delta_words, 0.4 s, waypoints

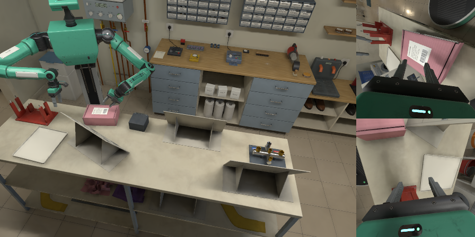R -812 1110 1273, 1 96 -28, 2 -28 -96, 70. L -482 1151 1329, -70 72 -3, 72 70 1, 47. Base. Camera 1308, 3 70 72, 100 -4 0

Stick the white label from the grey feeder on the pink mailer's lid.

R left 1 L left 42 up 5 near 1 ccw 1 tipright 25 open 35 B500500500
